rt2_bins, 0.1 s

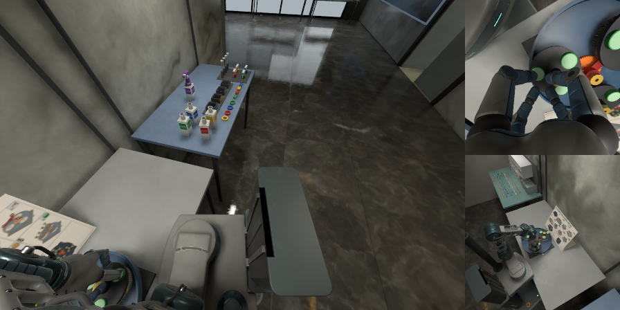R 321 89 157, 0 0 -100, 100 9 0, 28, tips 0 -26 157, 21 0 156, 0 21 156, -21 0 156. Base. Head -90 52. Camera -60 88 744, 0 -62 -79, -100 0 0

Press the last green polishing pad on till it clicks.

0 138 132 135 129 128 142 98 128 125 128 131 128 128 128 130 128 127 128 128 128 128 128 128 128
